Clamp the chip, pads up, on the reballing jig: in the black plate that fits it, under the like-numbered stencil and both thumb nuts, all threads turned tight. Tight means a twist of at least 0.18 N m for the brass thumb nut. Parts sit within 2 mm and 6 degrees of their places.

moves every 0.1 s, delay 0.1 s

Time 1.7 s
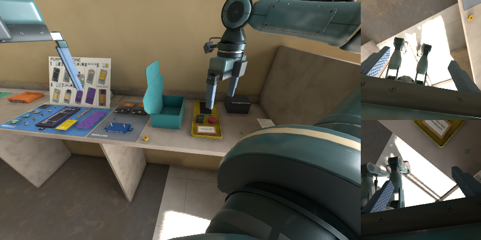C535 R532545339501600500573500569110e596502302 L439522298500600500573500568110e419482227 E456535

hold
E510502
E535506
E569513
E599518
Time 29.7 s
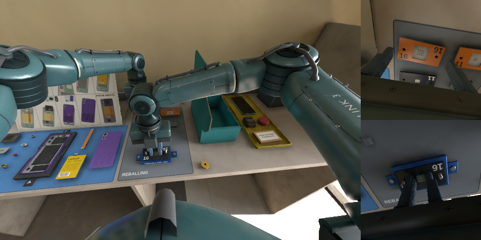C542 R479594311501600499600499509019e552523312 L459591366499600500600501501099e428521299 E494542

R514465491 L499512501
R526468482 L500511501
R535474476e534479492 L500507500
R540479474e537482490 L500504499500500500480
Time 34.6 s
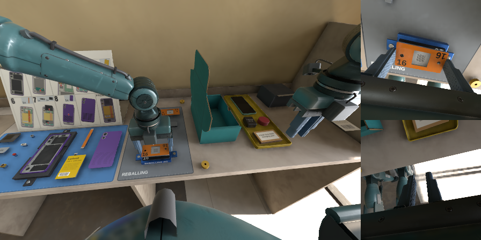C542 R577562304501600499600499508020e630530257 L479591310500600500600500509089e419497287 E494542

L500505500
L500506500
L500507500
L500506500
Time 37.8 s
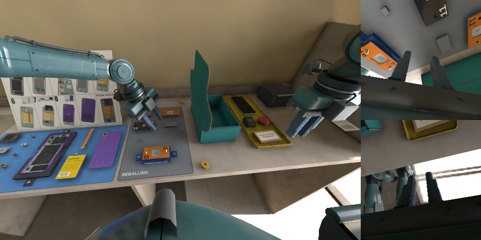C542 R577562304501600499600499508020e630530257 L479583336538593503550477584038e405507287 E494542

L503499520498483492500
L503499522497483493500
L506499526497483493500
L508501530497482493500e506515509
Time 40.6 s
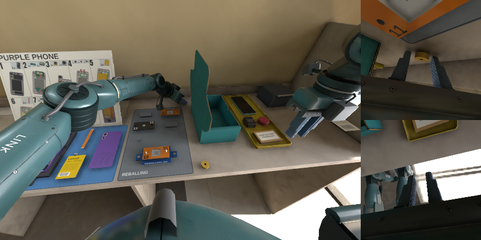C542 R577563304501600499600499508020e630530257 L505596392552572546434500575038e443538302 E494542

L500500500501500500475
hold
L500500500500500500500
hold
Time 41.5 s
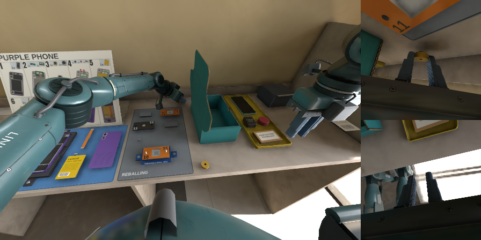C542 R577563303501600499600499508020e630530257 L503592391552572546434499575025e441536302 E494542

L483477463499509500500
L482486454500512500500
L482494449500514500500e452483483
L482498447499515500500e455489481
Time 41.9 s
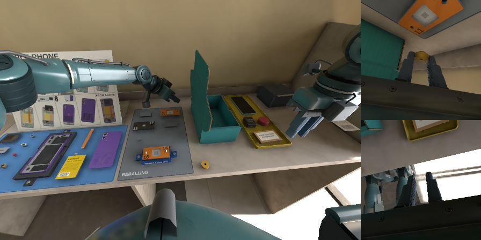C542 R577563304501600499600499508020e630530257 L496583375557572539445499583025e422522298 E494542

L482499447499516500500e457496480
L482499446499516500500e459501479
L482499446500516499500e461503477
L482499447500516500500
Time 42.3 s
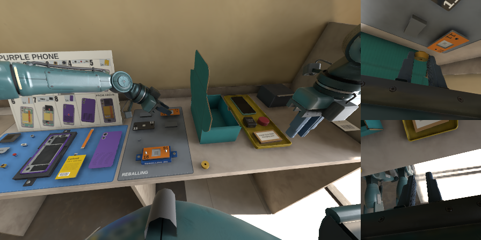C542 R577563304501600499600499508020e630530257 L488583352564572525465499594025e403519289 E494542

L482499447499515500500
L481499447499515500500
L481499447500516500500
L481500447500516500500e473507471
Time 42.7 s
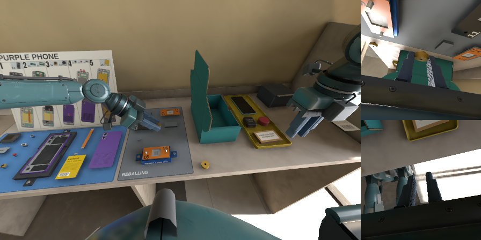C542 R577563304501600499600499508020e630530257 L479582329569572510486499599025e388520278 E494542

L482502450499515500500e478505473
L487510464499514500500
L492518479499513500500
R500500501 L497514490499508500500
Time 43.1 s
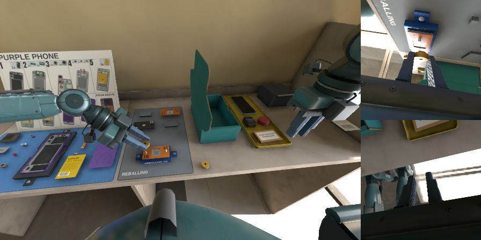C542 R577562304501600499600499508020e630530257 L473584311569572496507499600025e379523268 E494542

L499505497
hold
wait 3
L500501501
L500502502
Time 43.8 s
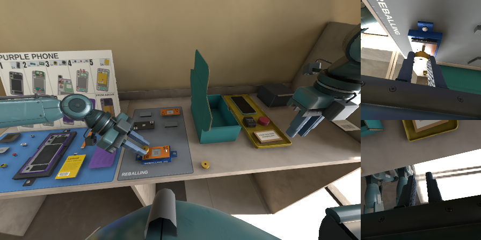C542 R577562304501600499600499508020e630529257 L472587309569572492512500599025e378526268 E494542

L500503501
L500504500
L500505500
L500505500
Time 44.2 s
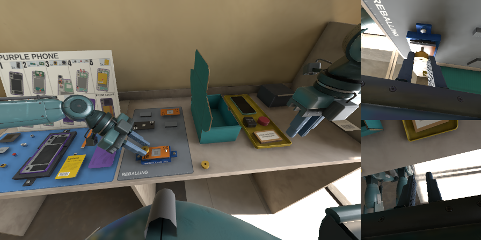C542 R577562304501600499600499508020e630529257 L472588310569572492512500599025e378526268 E494542

L500504500
L500502501
L500502501
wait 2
L500502501500500500510
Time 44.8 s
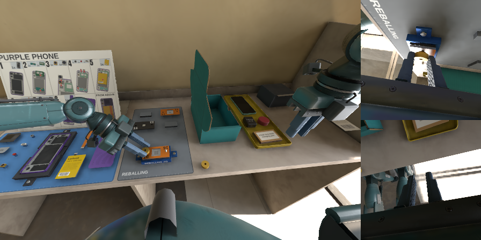C542 R577562304501600499600499508020e630530258 L472589310569572492512500599025e379527269 E494542

L500502501500500500509
hold
hold
L500501499501500504500
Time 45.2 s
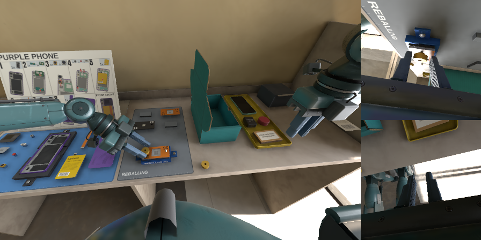C542 R577562304501600499600499508020e630529257 L472590310569572492512500599034e379527269 E494542

L500501499501500511500
L500501500502500516500
L500501501502500517500
L499502500502500517500
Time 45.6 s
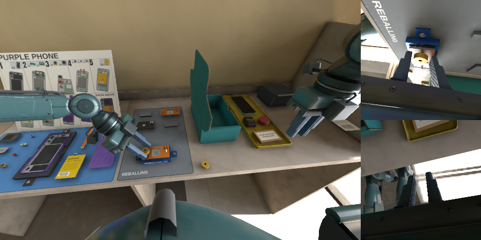C542 R577562304501600499600499508020e630529257 L472590310556583494512499599034e382521272 E494542

L499502500502500517500e524471514
L499501500502500517500
L499500500502500517500
L498500501502500517500
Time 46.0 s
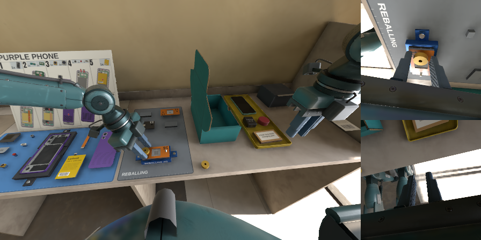C542 R577562304501600499600499508020e630529257 L472591310533594496512500599034e392509278 E494542

L498500501502500517500
L499499501502500517500
L500499500502500516500
L500499500501500512500e525485506
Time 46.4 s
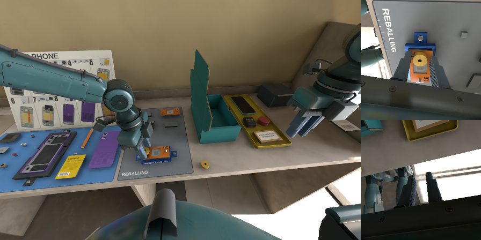C542 R577562304501600499600499508020e630529257 L471591310508600500512499599034e405500283 E494542

hold
hold
L500501500500500500500
hold
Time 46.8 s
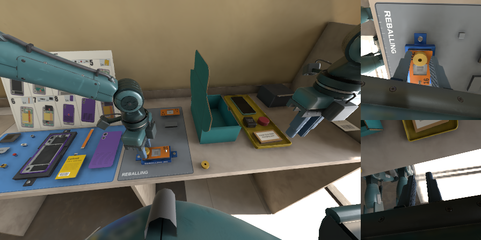C542 R577562304501600499600499508020e630530257 L471591310500600500512500599034e412497284 E494542

L500500500
L499500499500500500497
L499501498
hold
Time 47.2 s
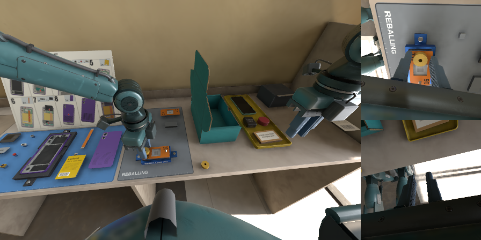C542 R577562304501600499600499508020e630530257 L471591310500600500512500599031e412497284 E494542

hold
L500500500500500500482
hold
hold
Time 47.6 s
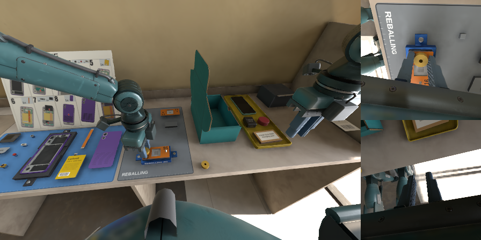C542 R577562304501600499600499508020e630530257 L471591310500600500512500599025e412497284 E494542

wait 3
L500501500500504500500
L500501499500523500500
L500501499500543500500
L500501499500553500500e493512503
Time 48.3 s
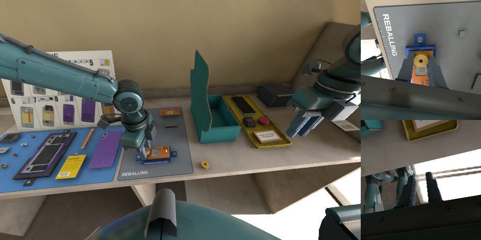C542 R577562304501600499600499508020e630530257 L471592310500600500526500597025e411498285 E494542

L500501499500555500500
L500501499499555500500
L500501499499551500510e495511503
L500501499500532500507
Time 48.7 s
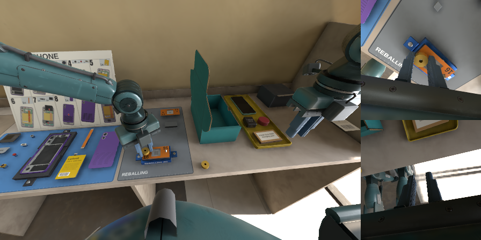C542 R577562304501600499600499508020e630530257 L471591310500600500587500549025e407503286 E494542

L500501500500512500500
hold
L500500501
L498501506
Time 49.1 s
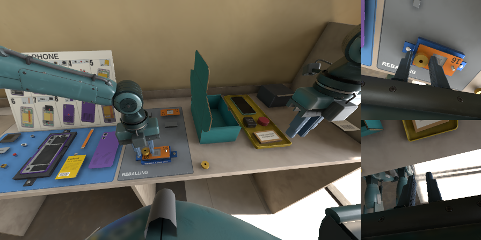C542 R577563304501600499600499508020e630530257 L471592310500600500598500521032e406505286 E494542

L497502513
L496502516
L496502515
L498501509
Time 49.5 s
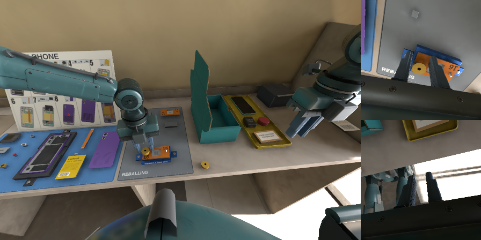C542 R577563304501600499600499508020e630530257 L470592314500600500598500522032e406506287 E494542

hold
L500500501
L500500501500500500468
L500500500
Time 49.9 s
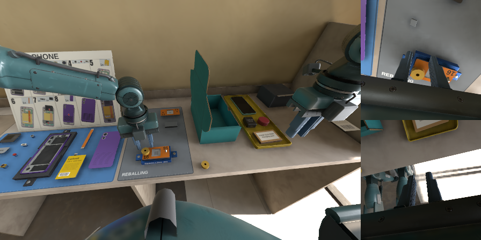C542 R577563304501600499600499508020e630530257 L469593316500600500598500522032e406507287 E494542

hold
hold
hold
hold
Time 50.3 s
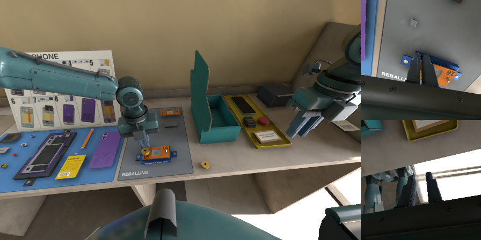C542 R577563304501600499600499508020e630530257 L469593316500600500598500522001e407507287 E494542

L501500499
L510500494500496500500
L519500488500492500500e516493505
L518500483500490500500e515490503
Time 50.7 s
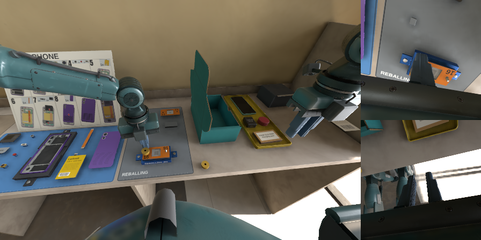C542 R577563304501600499600499508020e630530257 L471593315500600500597500524000e408507288 E494542

L511500474499490500500
L498499475499490501500
L487499479499489501500
L476499487499489501500
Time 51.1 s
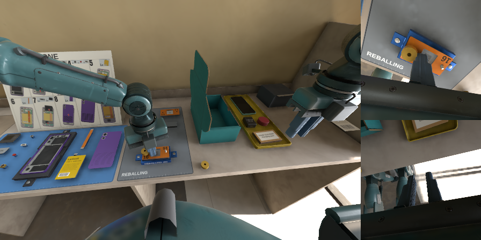C542 R577563304501600499600499508020e630530257 L476593308501600501593499537000e411503288 E494542

L474499499500489500500
L478500511500489501500
L485500522501489501500
L497500525501489501500
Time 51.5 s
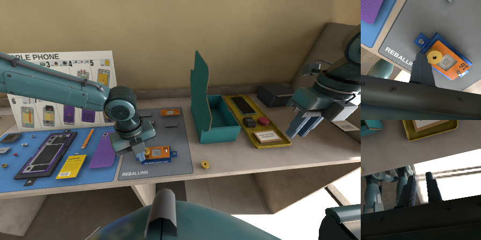C542 R577563304501600499600499508020e630530258 L468593304500600499587500550000e404503284 E494542

L508500523501490500500
L521500520501490498500e520498510
L527499506500490499500e523496510
L524499492500490500500
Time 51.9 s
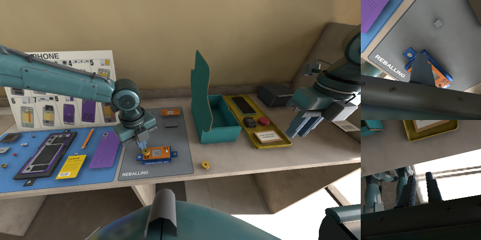C542 R577563303501600499600499508020e630530257 L469593314499600500577501564000e408503286 E494542

L520499481500490499500
L507499476500489499500
L496499475499489500500
L482499479498489501500
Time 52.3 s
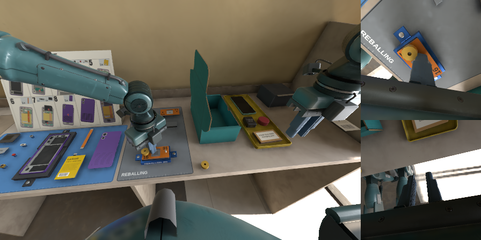C542 R577563303501600499600499508020e630529257 L477593310501600501566498575000e413501287 E494542

L478499490499490500500
L476499503500490501500
L477499515500489501500
L488499521500489501500e498500499
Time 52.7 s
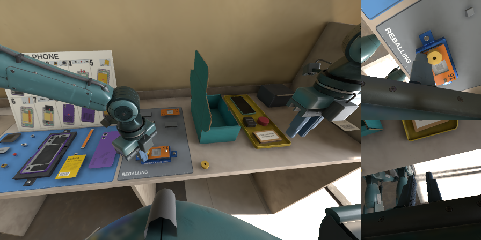C542 R577562304501600499600499508020e630530258 L469593305500600500554500584000e407500284 E494542

L499499525501490501500e508500505
L513500525502490499500e515501509
L521500515501489499500
L527499503501490499500
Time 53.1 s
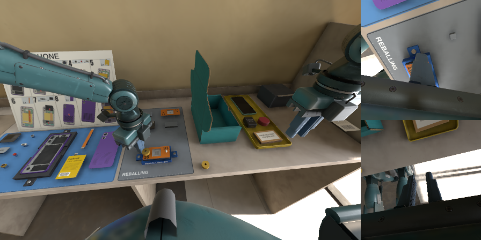C542 R577563304501600499600499508020e630530257 L467593313499600499540501591000e409500285 E494542

L530499491500490499500
L521499483500490500500
L514499478499490499534
L507500482
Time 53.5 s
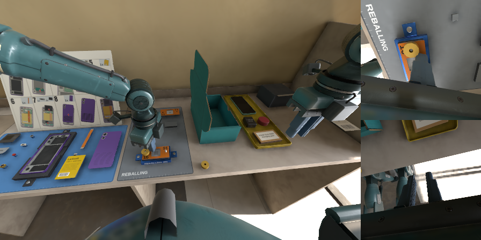C542 R577563304501600499600499508020e630530257 L476593312499600501526499597000e417499288 E494542

L502500495500498500500
hold
hold
hold
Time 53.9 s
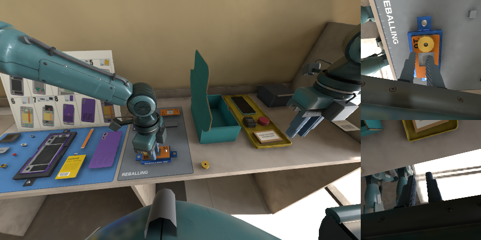C542 R577562304501600499600499508020e630530257 L478593308500600500521500598024e418497287 E494542

hold
hold
L499500500
L492500502
L484500503
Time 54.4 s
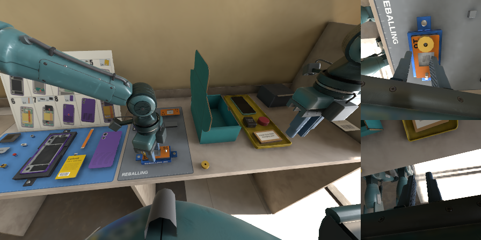C542 R577562304501600499600499508020e630530257 L478593308500600500521500598034e418497287 E494542

L482500503
L485500503
L492500502
L497500500
